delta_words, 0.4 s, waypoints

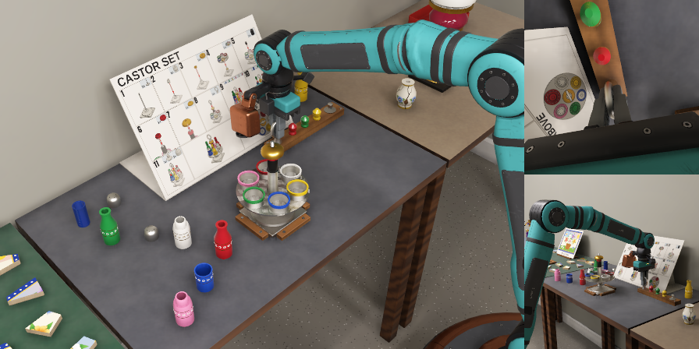R 20 956 1248, 0 100 0, 68 0 -73, 8. Camera 1009, -1 66 75, 100 2 0

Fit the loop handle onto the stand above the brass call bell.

R left 1 up 15 tipaway 0 close 8
